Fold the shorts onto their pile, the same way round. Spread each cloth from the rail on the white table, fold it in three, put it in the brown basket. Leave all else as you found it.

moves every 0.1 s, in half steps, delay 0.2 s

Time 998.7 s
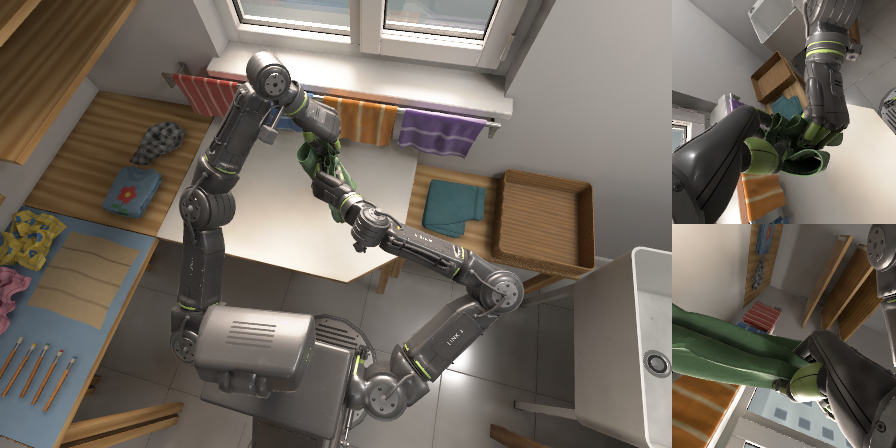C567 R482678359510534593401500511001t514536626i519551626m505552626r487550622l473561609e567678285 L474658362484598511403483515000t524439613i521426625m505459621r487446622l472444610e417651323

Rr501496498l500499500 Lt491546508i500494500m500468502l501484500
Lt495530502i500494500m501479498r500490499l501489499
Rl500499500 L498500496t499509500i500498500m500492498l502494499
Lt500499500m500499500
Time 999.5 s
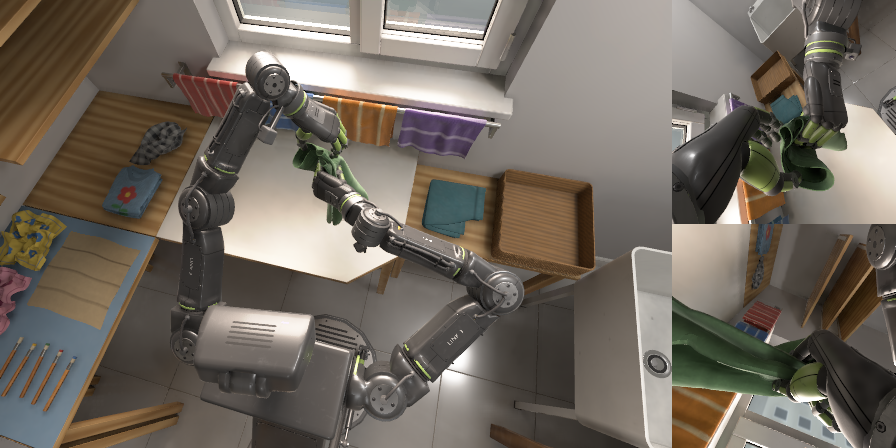C567 R482678359510534593401500511001t515536626i519551626m505552626r488547621l473559609e567678285 L474658362484598511403483515052t515487624i521420625m504419625r487420622l473418609e416651323

Rl500499500 L498498498
hold
Lt500506500i500494500m500494500r500494500l500494500
Rl500499500 L492488497504500498500t500518500i500480500m500482500r501482500l500486498
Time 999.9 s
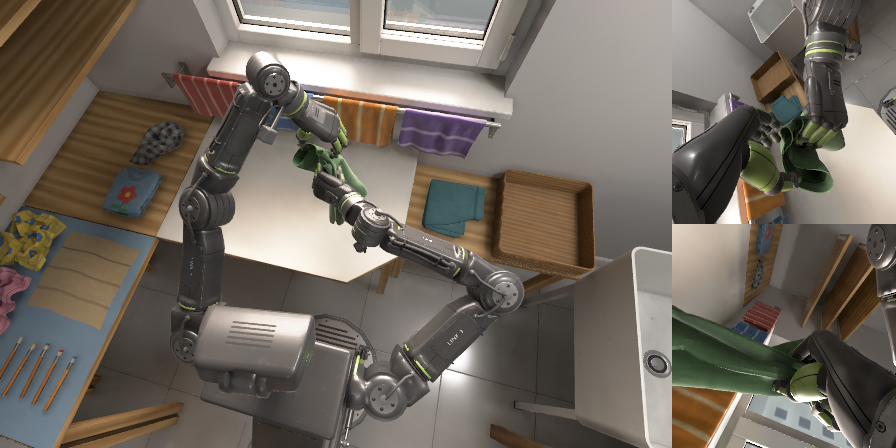C567 R482678359510534593401500511001t515536626i519551626m505552626r488547621l473559609e567678285 L474658362484598511403483515051t515486624i521420625m504420625r487420622l473418609e417651323

L486478497507500493500t500519500i500480500m500482500l500486497
R498496496l500499500 L480468496511502489500i500487500r500487499
L471464495513502487500i500498500l500495498
Rl500499500 L463470495511496487500r500498500
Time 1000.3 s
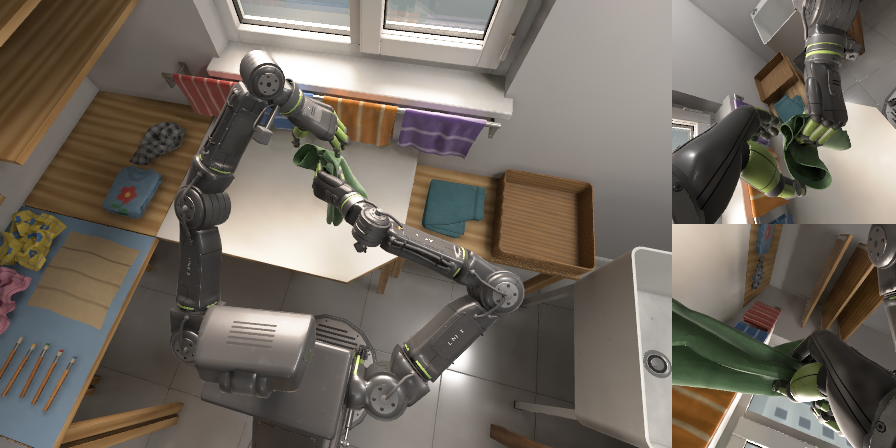C567 R482678359510534593401500511001t515536626i519551626m505552626r488547621l473558609e567678285 L473655363487598515402485515086t515503624i521401625m504403626r488403622l472404606e414650323

L457478496507490489500m500499500
Rl500499500 L453484494503486492500e440498499
L451486492501484492500
Rl500499500 L445486491499482494500
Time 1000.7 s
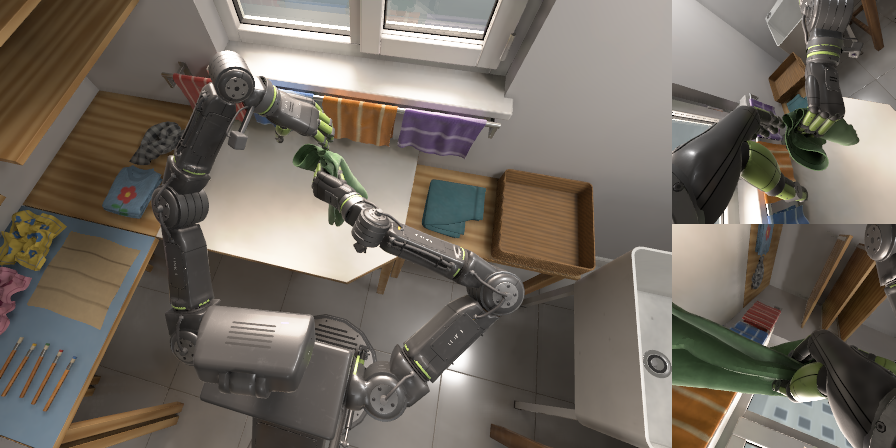C567 R482678359510534593401500511001t515536626i519551626m505552626r488546621l473557609e567678284 L464649362495597522401493508090t515506624i521401626m504401625r488400622l472401605e399650323

L443488491499482494500
Rl500499500 L443492489499484494500
L447496489500488496500
Rl500499500 L457496490500490496500
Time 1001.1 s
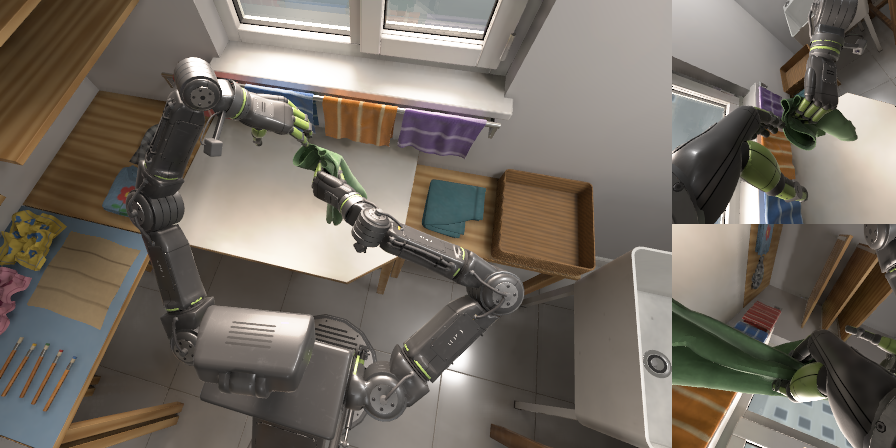C567 R482678359510534593401500511001t515536626i519551626m505552626r488546621l473556609e567678284 L453647361497598521400498496090t515506624i521401626m504401626r488400622l472401605e389651323

L469496493500492498500
Rl500499500 L486498495
L498498496
Rl500499500
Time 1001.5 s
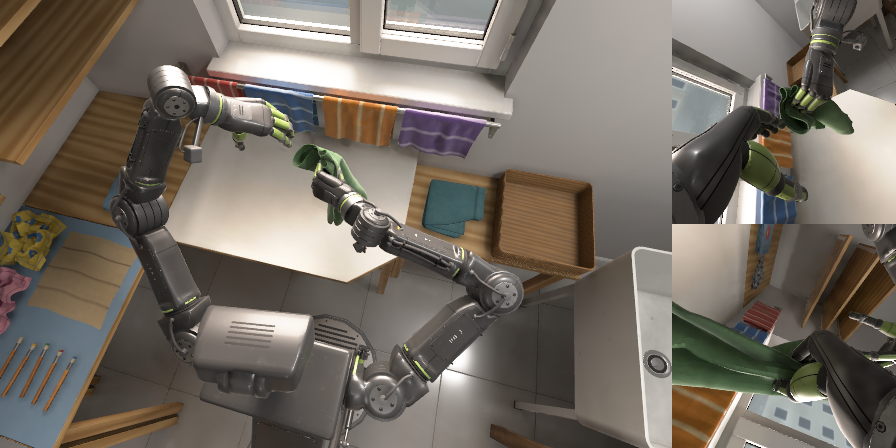C567 R482678359510534593401500511001t515536626i519551626m505552626r488546620l473555609e567678284 L445647359498598521401500489090t515506624i521401626m504401626r488400622l472401605e379653322

hold
Rl500499500
hold
Rl500499500
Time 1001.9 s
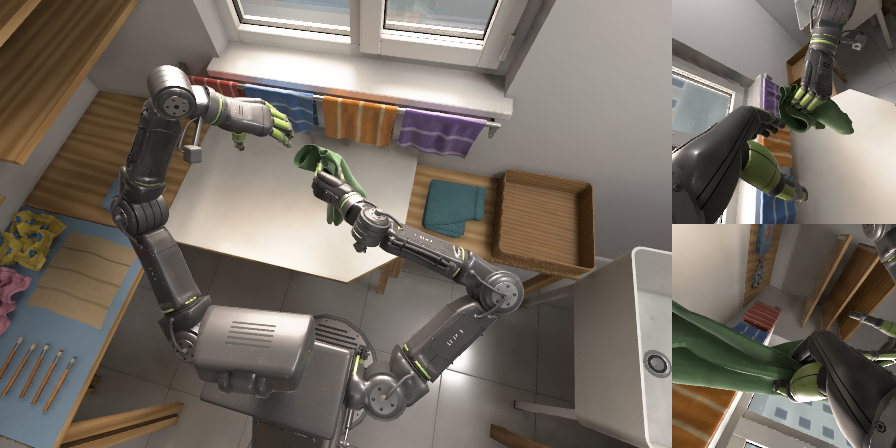C567 R482678359510534593401500511001t515536626i519551626m505552626r488546620l473554609e567678285 L445647359497598521401500489090t515506624i521401626m504401625r488400622l472401605e379653321

L502498496
Rl500499499
hold
Rl500499500
Rl500501500
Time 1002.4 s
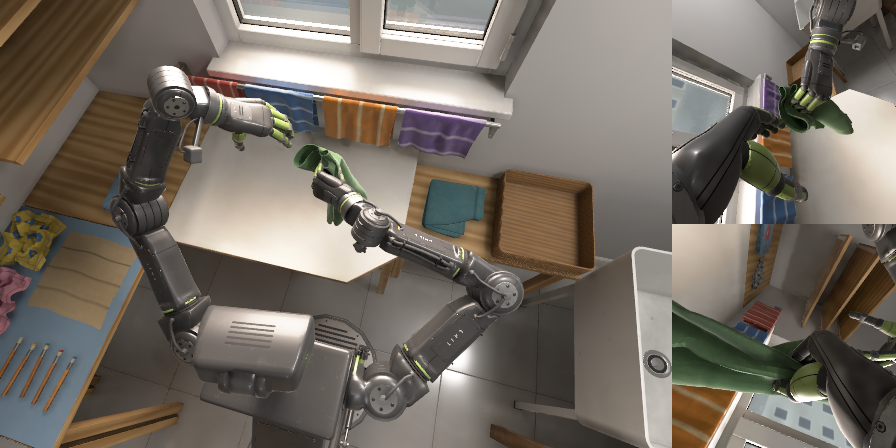C567 R482678359510534593401500511001t515536626i519551626m505552626r488546620l473553609e567678285 L445647359497598521401500489090t515506624i521401626m504401625r488400622l472401605e379653321

hold
Rl500499500
Rl499500500
hold
hold
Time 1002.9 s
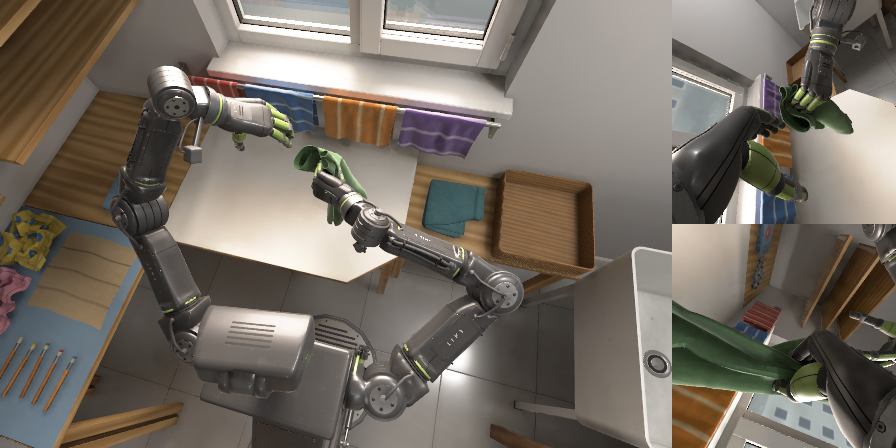C567 R482678359510534593401500511001t515536626i519551626m505552626r488546620l473553609e567678285 L445647359497598521401500489090t515506624i521401626m504401625r488400622l472401605e379653321

hold
hold
hold
hold
hold
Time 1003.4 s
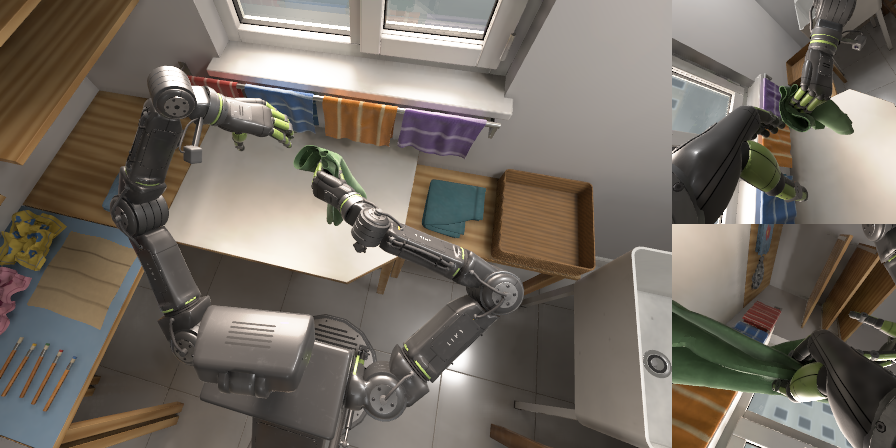C567 R482678359510534593401500511001t515536626i519551626m505552626r488546620l472553609e567678285 L445647359497598521401500489090t515506624i521401626m504401626r488400622l472401605e379653321

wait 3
R502496502500502500500 L493512493502502500500e480506498
R503496506500504500500 L489526487506506499500
R503496510498504500500 L482540481512510499500
R503494514498506500500 L478552480514512499500
R505492516498506500500 L478560476516514499500
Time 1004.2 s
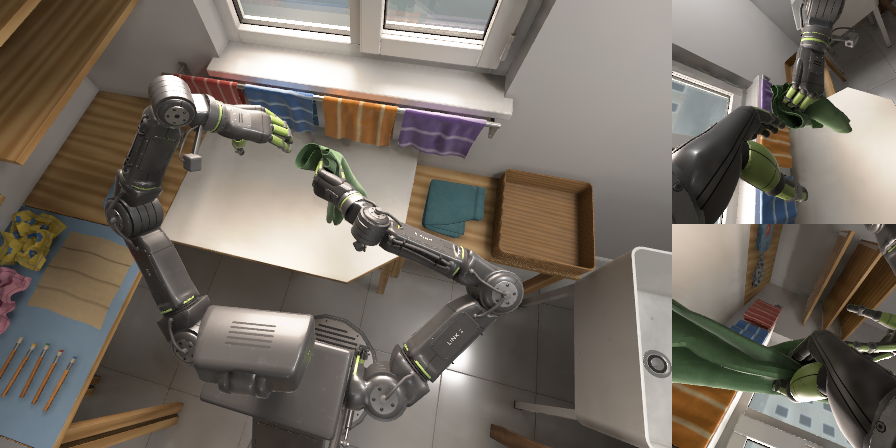C567 R483678361512535593401500513001t515536626i519551626m505552626r488546620l472553609e566678285 L443652357498597526400500493090t515506624i521401626m504401625r488400622l472401605e372656321

R507494515498508500500 L482564474516514499500
R510492517500508500500 L486566473518516498500
R507492515500508500500 L490566475518516498500e446546483
R507494513498508500500 L492564479518516498500
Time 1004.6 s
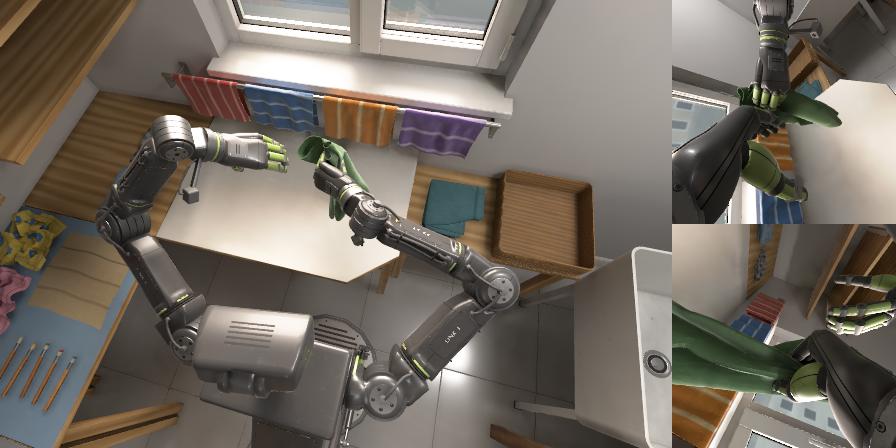C567 R484677364517536592402500518001t515536626i519551626m505552626r488546620l472553609e565677286 L439665354502593537400501502090t515506624i521401626m504401625r488400622l472401605e362665321

R507494513498508500500 L494564482518516498500
R507494513498508500500 L499560486518514498500
R505496512498506500500 L503560488520514496500
R505494510500506500500 L507560487521514492500
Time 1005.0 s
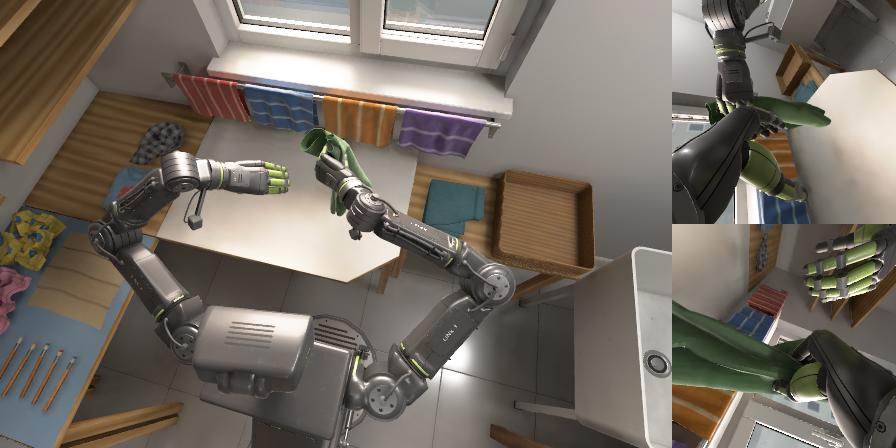C567 R486676368523538590403500525001t514536626i519551626m505552626r488546620l472553609e562676288 L438681350509586551401501515090t515506624i521401626m504401625r488400622l472401605e349678316

R505494510500506500500 L511560487521512492500
R505494510498506502500 L517560486519512492500
R507494509498508502500 L523558486519514492500e480526482
R507496509498506500500 L529556487521514492500
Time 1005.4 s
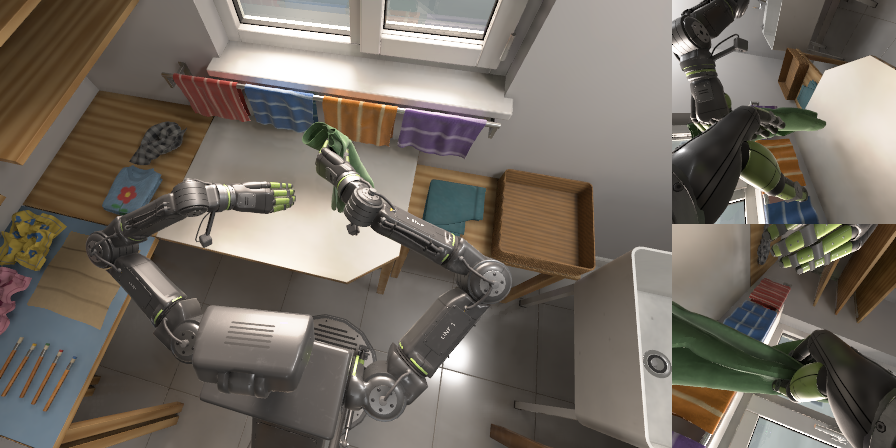C567 R487675371527539588404500529001t514536626i519551626m505552626r488546620l472553609e561675290 L440694349518576563403503525090t515506624i521401626m504401625r488400622l472401605e342687312

R505496508498506500500 L533556485521512492500
R505496508500506500500 L537556485522512494500
R505494508500506500500 L541556486522514494500
R505496508498508502500 L547554486521514492500
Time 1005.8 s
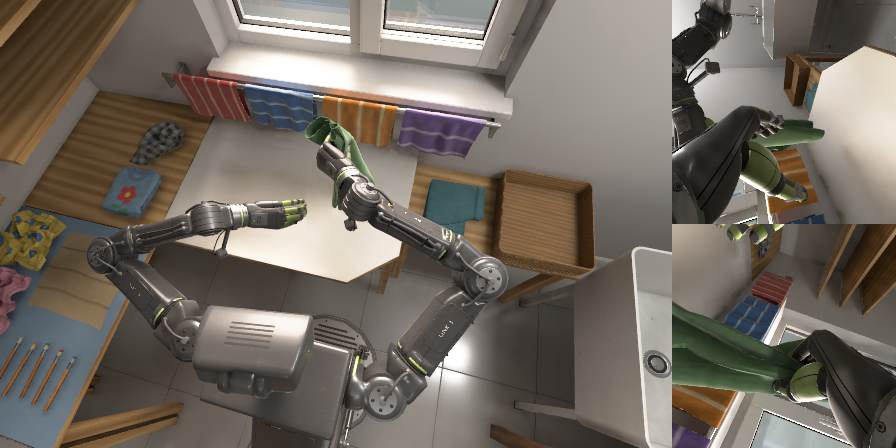C567 R488675374531540586406500534001t514536626i519551626m505552626r488546620l472553609e559674291 L448707347528563572406503534090t515506624i521401626m504401625r488400622l472401605e340692310

R503496506498508502500 L549552484521512492500
R502496504498506500500 L549548484519512492500
R502496502500504500500 L545540486517512492500
R502496502500504500500 L537530491516508495500
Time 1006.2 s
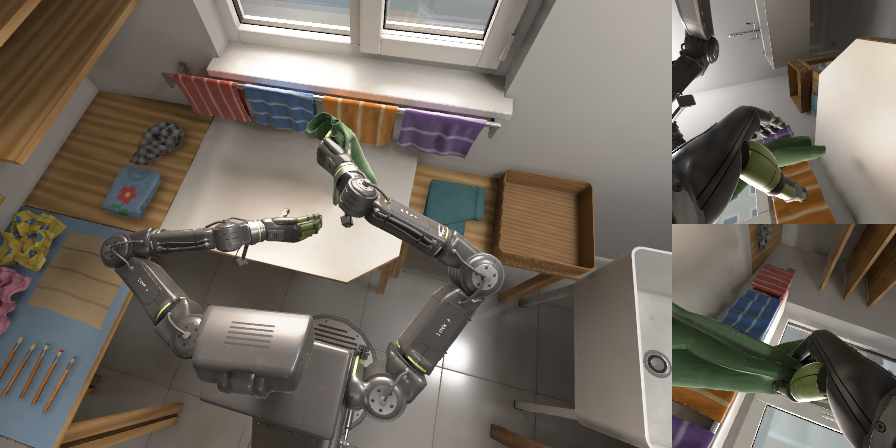C567 R488675376535542584408500538001t514536626i519551626m505552626r488546620l472553609e557673292 L457717345537552577409502542090t515506624i521401626m504401625r488400622l472401605e343698313

L528520494512506497500
R502496498500502500500 L514510495
hold
hold
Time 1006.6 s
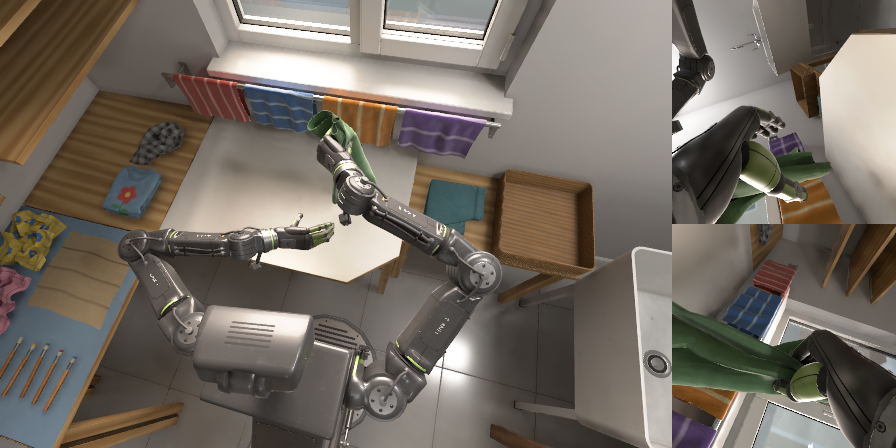C567 R489675376537542583409500541001t514536626i519551626m505552626r488546620l472553609e556673293 L464724344543542579412501548090t515506624i521401626m504401625r488400622l472401605e348706318

hold
hold
hold
R502498496 L502498500
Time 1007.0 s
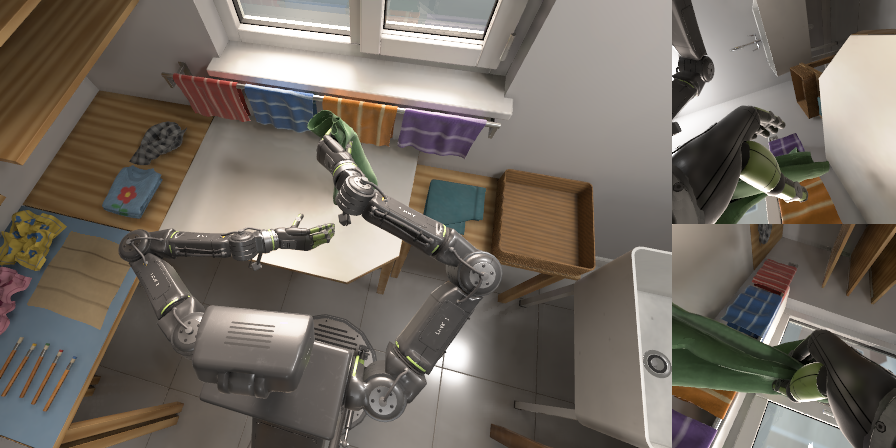C567 R489675376537542583409500541001t514536626i519551626m505552626r488546620l472553609e556673293 L464724343543542579412501548090t515506624i521401626m504401625r488400622l472401605e348706318

R504498496
hold
hold
hold
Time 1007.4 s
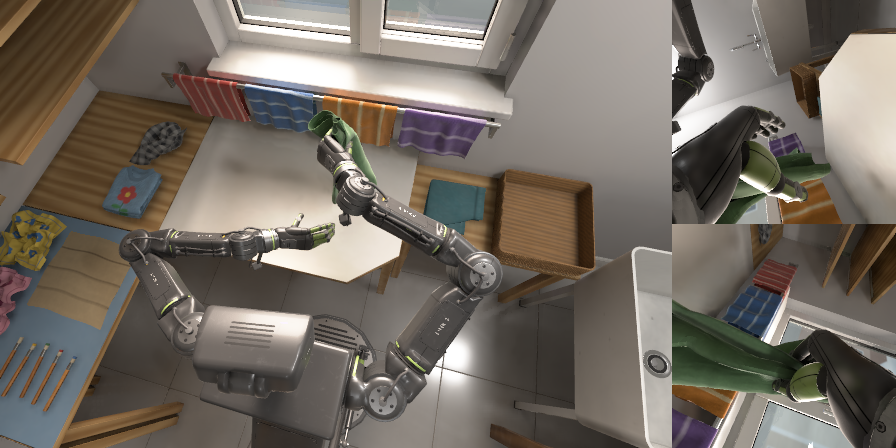C567 R489675376537542583409500541001t514536626i519551626m505552626r488546620l472553609e556673293 L464724344543542579412501548090t515506624i521401626m504401625r488400622l472401605e348706318

hold
hold
hold
hold
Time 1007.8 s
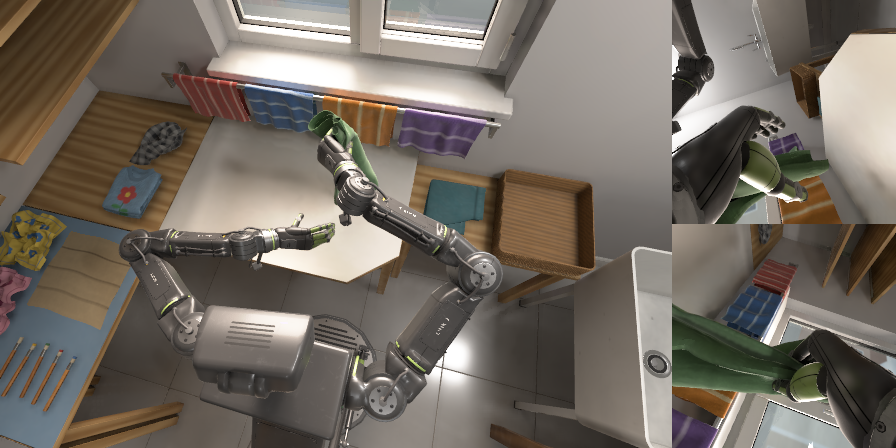C567 R489675376537542583409500541001t514536626i519551626m505552626r488546620l472553609e556673293 L465724344543542579412500548090t515506624i521401626m504401625r488400622l472401605e348706318

hold
hold
hold
hold
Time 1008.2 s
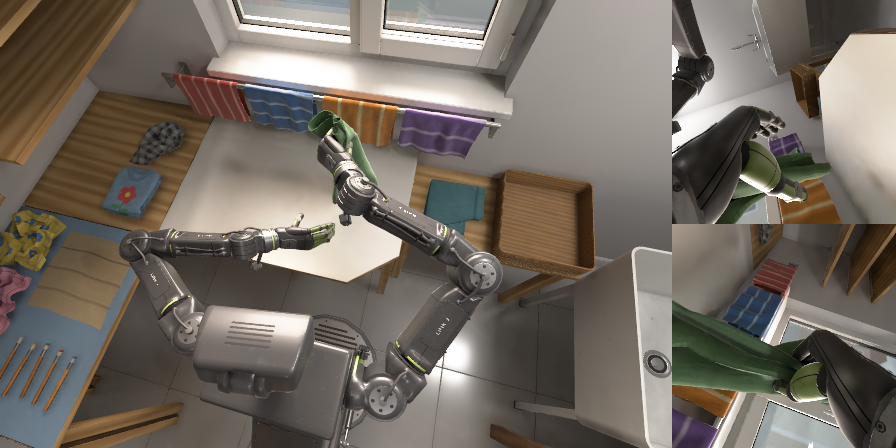C567 R489675376537542583409500541001t514536626i519551626m505552626r488546620l472553609e556673293 L465724344543542579412500548090t515506624i521401626m504401625r488400622l472401605e348706318

hold
hold
hold
hold
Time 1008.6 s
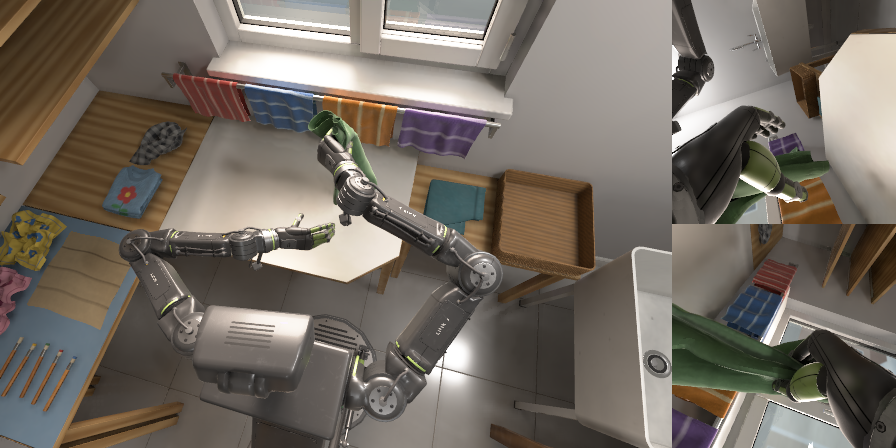C567 R489675376537542583409500541001t514536626i519551626m505552626r488546620l472553609e556673293 L465724344543542579412500548090t515506624i521401626m504401625r488400622l472401605e348706318

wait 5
L508500501502498500500
L519504506502496500500
L527508512502492498500
L533508515504490498500
L538510519506488497500
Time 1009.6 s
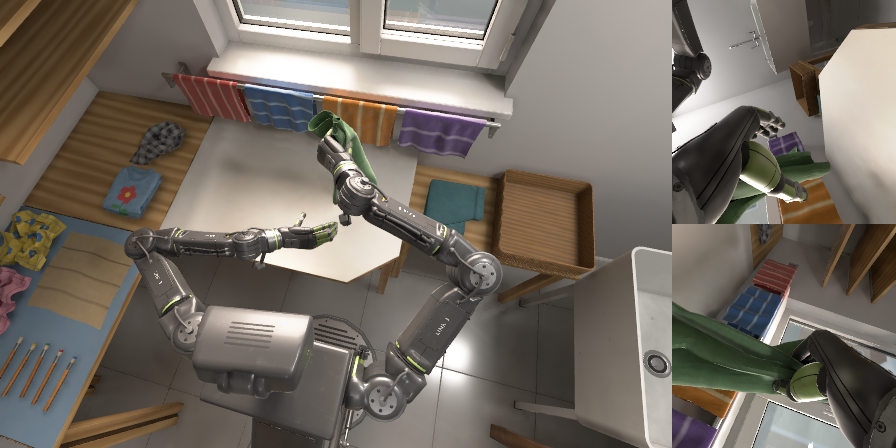C567 R489675376537542583409500541001t514536626i519551626m505552626r488546620l472553609e556673293 L468725346541541581411501545090t515506624i521401626m504401625r488400622l472401605e352709321

L540510523506486499500
L536510525506486499500e550524526
L533510527506488497500
L529508528506488497500
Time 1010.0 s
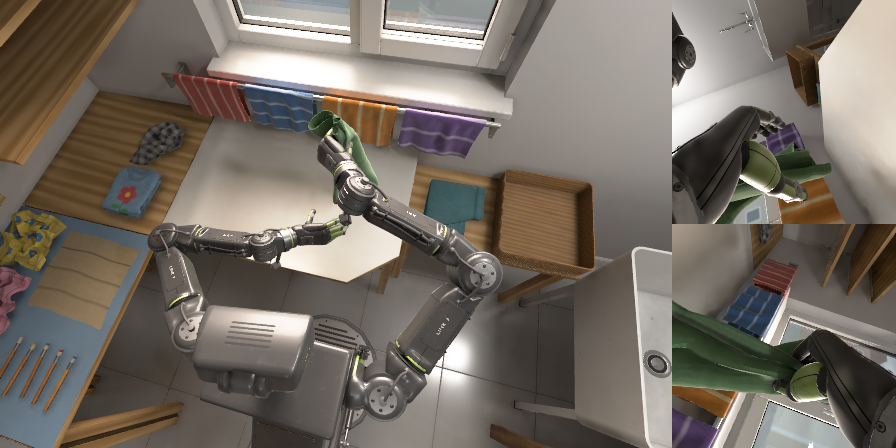C567 R489675376537542583409500541001t514536626i519551626m505552626r488546620l472553609e556673293 L476727351533538586407500536090t515506624i521401626m504401625r488400622l472401605e364715328

L525506530506488497500
L519506532504492500500
L515504535502496500500
L513504537
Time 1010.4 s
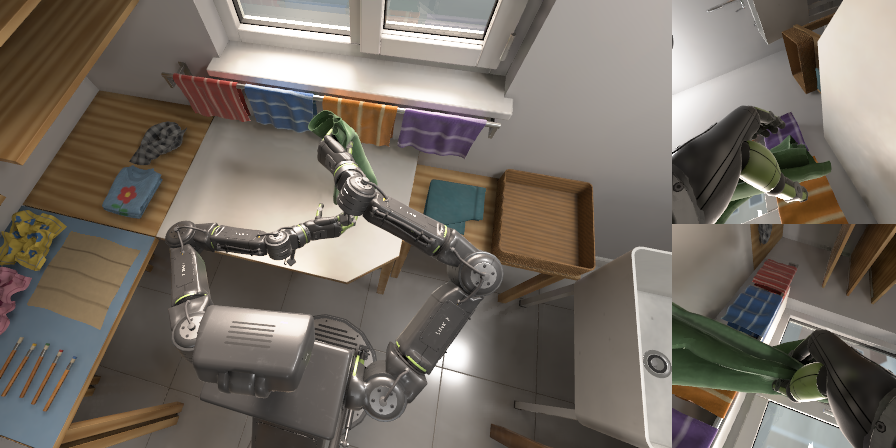C567 R489675376537542583409500541001t514536626i519551626m505552626r488546620l472553609e556673293 L481729359526535590404500528090t515506624i521401626m504401625r488400622l472401605e371720330

L514502539
L514502541
L512502541
L510500539
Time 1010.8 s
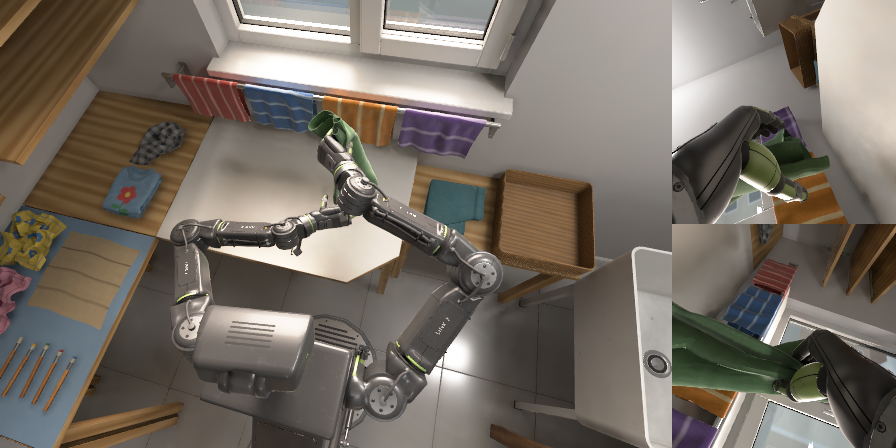C567 R489675376537542583409500541001t514536626i519551626m505552626r488546620l472553609e556673293 L484730368526534590404500527090t515506624i521401626m504401625r488400622l472401605e374719331

L507500536
L504498528
L504498520
hold
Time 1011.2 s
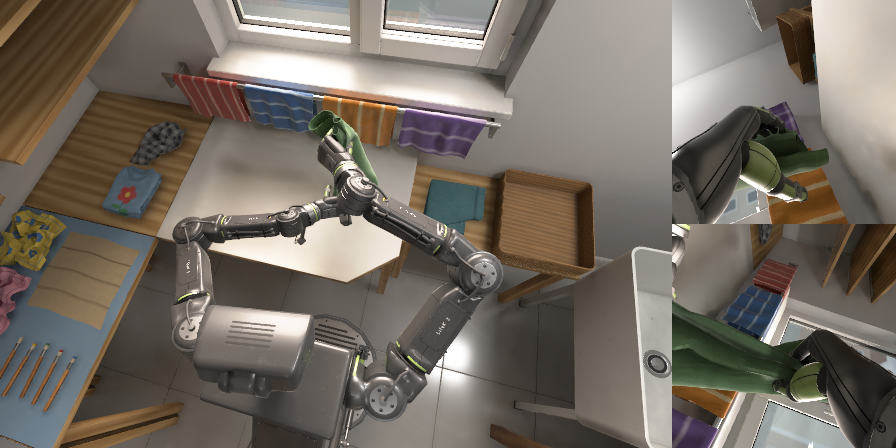C567 R489675376537542583409500541001t514536626i519551626m505552626r488546620l472553609e556673293 L486731376526535590404500527090t515506624i521401626m504401625r488400622l472401605e375718332

L500498500
hold
hold
hold
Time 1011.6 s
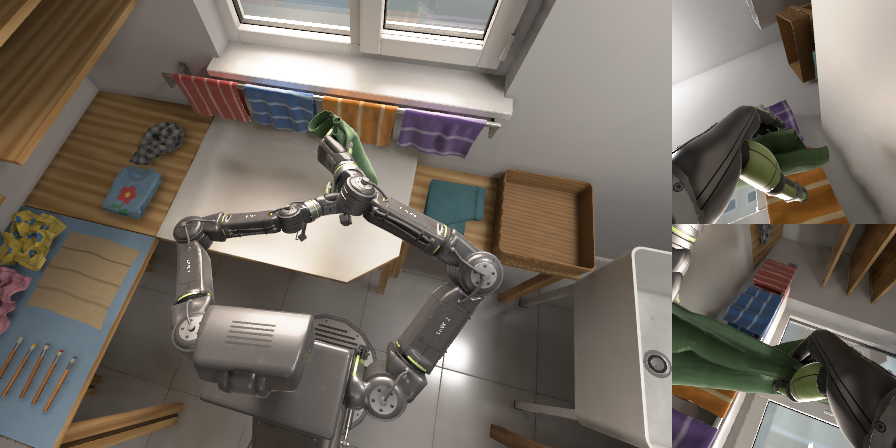C567 R489675376537542583409500541001t514536626i519551626m505552626r488546620l472553609e556673293 L486731378526534590404500527090t515506624i521401626m504401625r488400622l472401605e376718333

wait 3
Lt500494500i500504500m500505500r500504500l500504502
hold
Lt500495500r500504500l500504502
Lt500495500i500503500m500505500r500504500l500504502
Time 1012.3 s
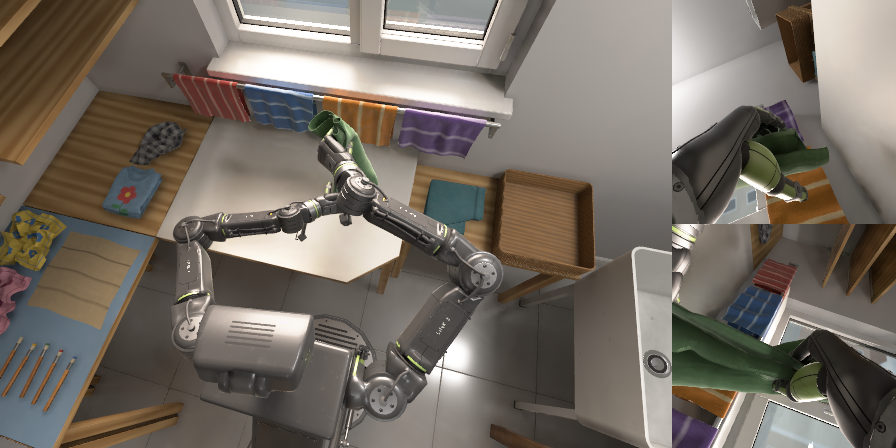C567 R489675376537542583409500541001t514536626i519551626m505552626r488546620l472553609e556673293 L486731378526534590404500527085t515503624i521403626m504403625r488402622l472403606e376718333

Lt500494500i500503500m500505500r500504500l500504502
Li500503500m500505500r500504500l500504502
Lt500495500i500503500m500505500r500505500l500504501
Lt500495500i500503500m500505500r500505500l500505501
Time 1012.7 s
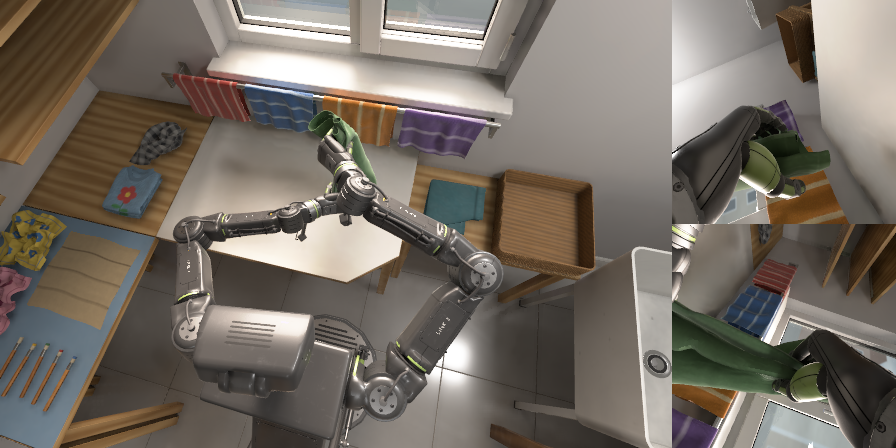C567 R489675376537542583409500541001t514536626i519551626m505552626r488546620l472553609e556673293 L486731378526534590404500527073t515496624i521407626m504409625r488407622l472408608e376718333

Lt500495500i500503500m500505500r500505500l500505500
Lt500495500i500503500m500505500r500505500l500505500
Lt500496500i500503500m500505500r500505500l500504500
Lt500496500i500503500m500505500r500505500l500505500
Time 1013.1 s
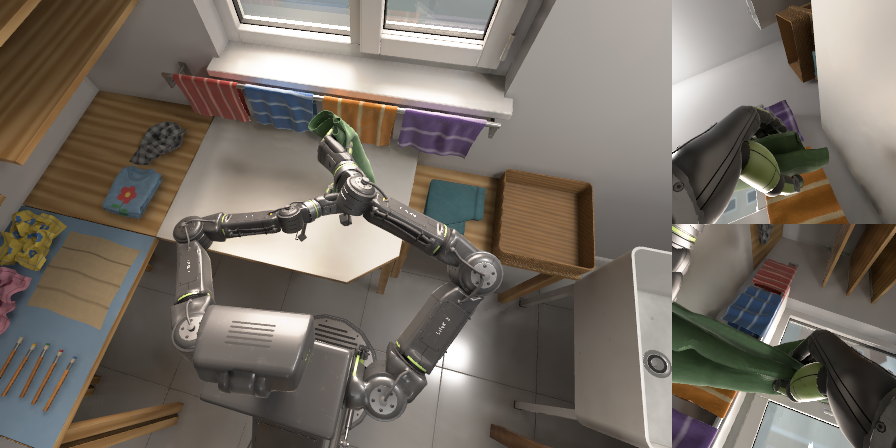C567 R489675376537542583409500541001t514536626i519551626m505552626r488546620l472553609e556673293 L486731378526534590404500527063t515491624i521411626m504415626r488413622l472415609e376718333

Lt500496500i500503500m500505500r500505500l500505500
Lt500496500i500503500m500505500r500505500l500505500
Lt500496500i500504500m500505500r500505500l500505500
Lt500496500i500504500m500505500r500505500l500505500
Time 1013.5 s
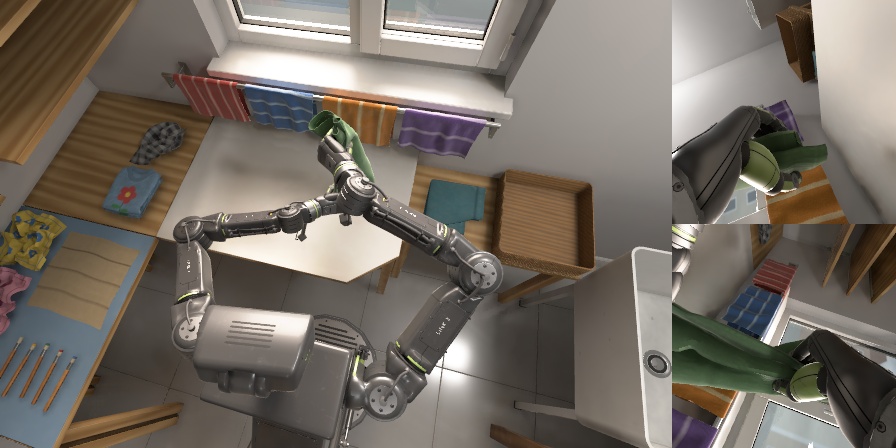C567 R489675376537542583409500541001t514536626i519551626m505552626r488546620l472553609e556673293 L486731378526534590404500527053t515486624i521415626m504421626r488419622l472421609e376718333

Lt500496500i500504500m500505500r500505500l500505500
Lt500496500i500504500m500505500r500505500l500505500
Lt500496500i500505500m500506500r500505500l500505500
Lt500496500i500505500m500506500r500505500l500505500
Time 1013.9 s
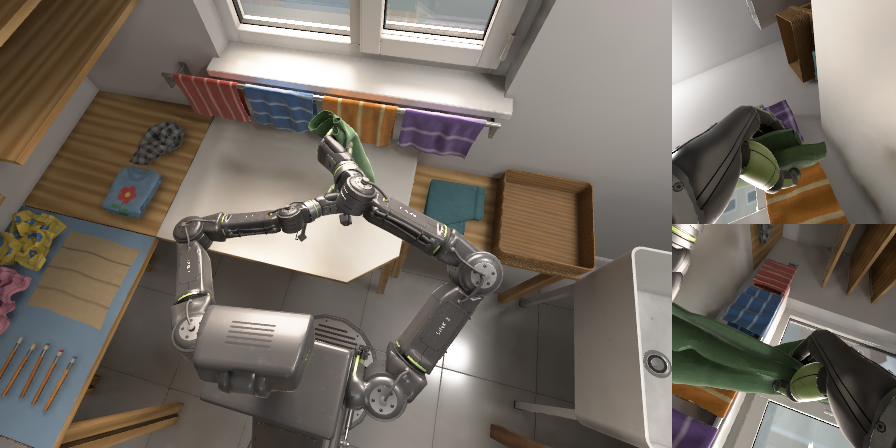C567 R489675376537542583409500541001t514536626i519551626m505552626r488546620l472553609e556673293 L486731378526534590404500527043t515481624i521419626m504427626r488426622l472427609e376718333

Lt500496500i500506500m500506500r500505500l500505500
Lt500496500i500506500m500506500r500505500l500505500
Lt500496500i500506500m500506500r500505500l500505500
Lt500496500i500506500m500506500r500505500l500505500
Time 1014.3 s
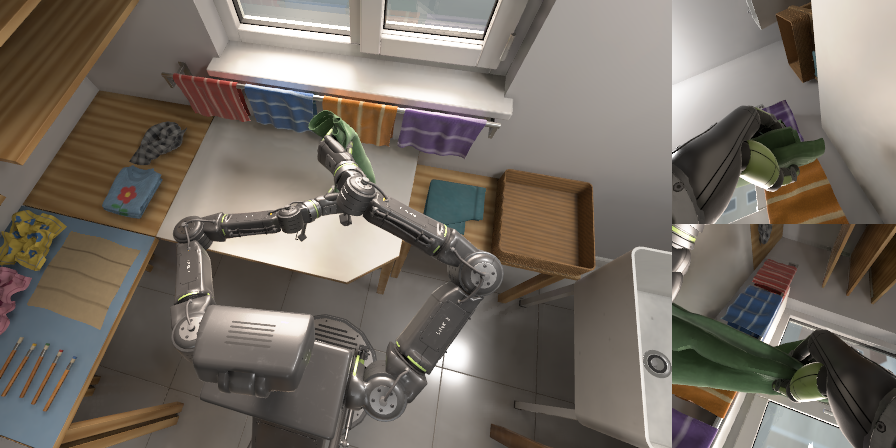C567 R489675376537542583409500541001t514536626i519551626m505552626r488546620l472553609e556673293 L486731378526534590404500527032t515477624i521426626m504435626r488432622l472433609e376718333

Lt500495500i500507500m500506500r500505500l500505500
Lt500495500i500507500m500506500r500505500l501506500
Lt500495500i500507500m500506500r500505500l501506500
Lt500495500i500507500m500506500r500505500l500506500
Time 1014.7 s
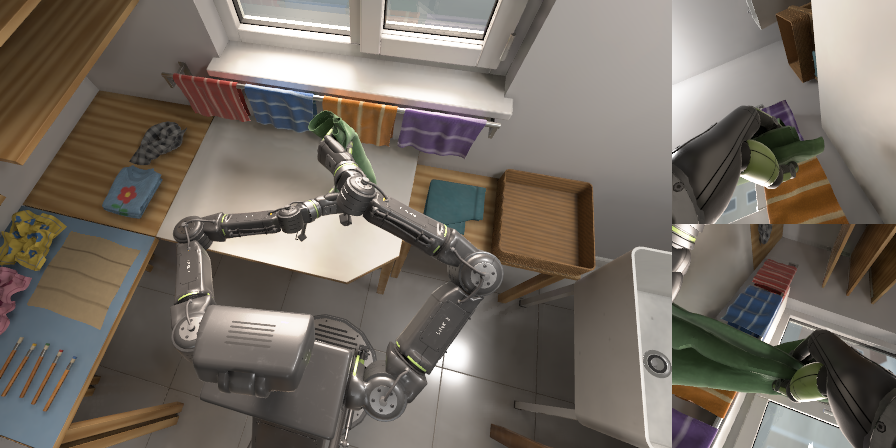C567 R489675376537542583409500541001t514536626i519551626m505552626r488546620l472553609e556673293 L486731378526534590404500527019t515472624i521434626m504442626r488438622l472439609e376718333

Lt500495500i500507500m500506500r500506500l500505500
Lt500495500i500507499m500506499r500506500l500505500
Lt500495500i500507499m500505499r500506500l500505500
Lt500494500i500506500r500506500
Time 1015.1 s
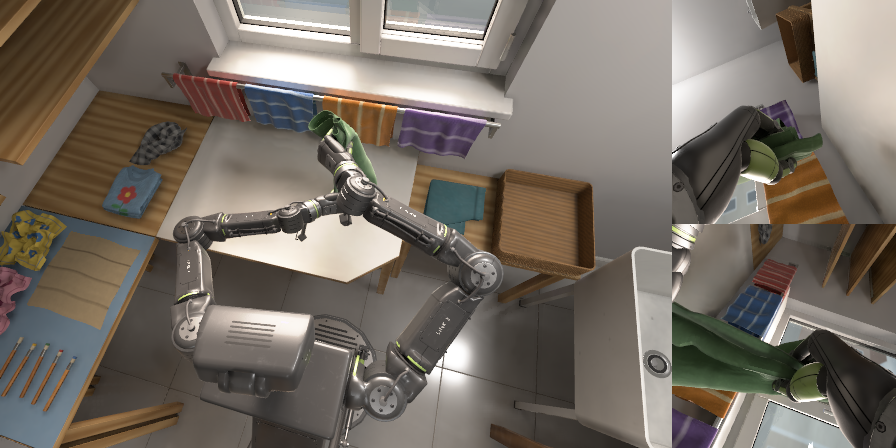C567 R489675376537542583409500541001t514536626i519551626m505552626r488546620l472553609e556673293 L486731378526534590404500527006t515466625i521442626m504449626r488445622l472447609e376718333

Lt500493499i500505500r500506500
Lt500493499i500507498
Lt501490497m500505498
Lt502482494i499510496m500507497
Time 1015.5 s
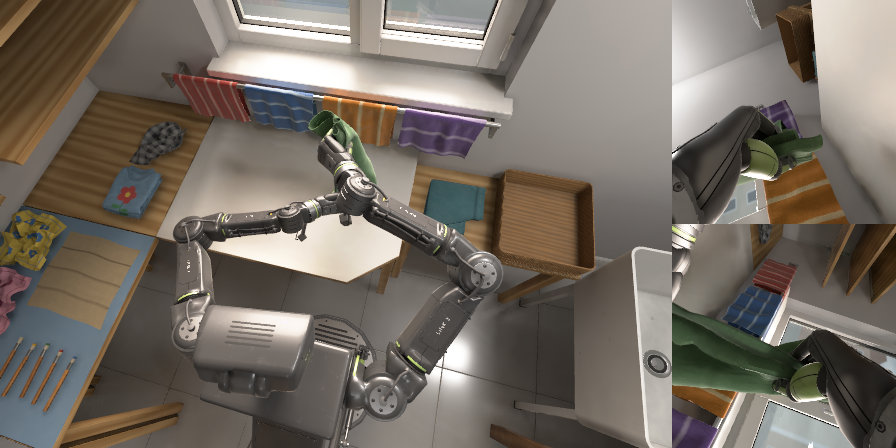C567 R489675376537542583409500541001t514536626i519551626m505552626r488546620l472553609e556673293 L486731378526534590404500527002t515465626i521447626m504450627r488452622l472451609e376718333

Lt503474490i498513495m501509495
Lt503474489i498514494
Lt503474490
hold
